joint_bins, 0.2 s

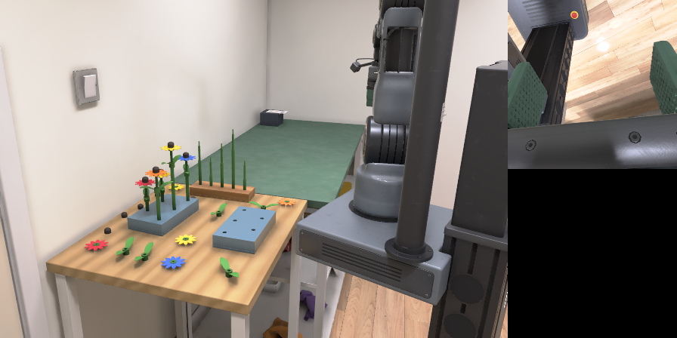R joints 64 2 110 0 69 -64, 225 -334 333, 0 0 -100, 0 -100 0, 94. Torso joints 534. Base. Camera -279 940 544, 58 -75 -31, -79 -62 1

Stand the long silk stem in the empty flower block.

128 129 128 128 128 128 255 128 128 128 139
